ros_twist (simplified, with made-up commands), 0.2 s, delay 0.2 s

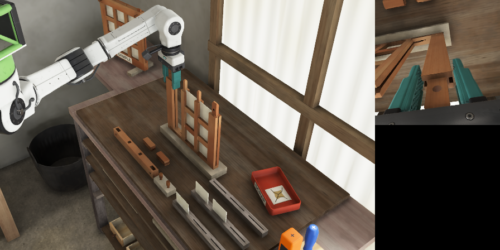R 939 -101 1101, 0 0 -100, 41 91 0, 45. Base. Camera -140 -813 1980, 66 39 -64, 51 -86 0

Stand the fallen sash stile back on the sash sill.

twist: {linear: {x: 0.000, y: 0.001, z: 0.019}, angular: {x: 0.00, y: 0.00, z: 0.00}}
gripper: {position: 0.045}
cmd_vel: {linear: {x: 0.000, y: 0.000}, angular: {z: 0.00}}
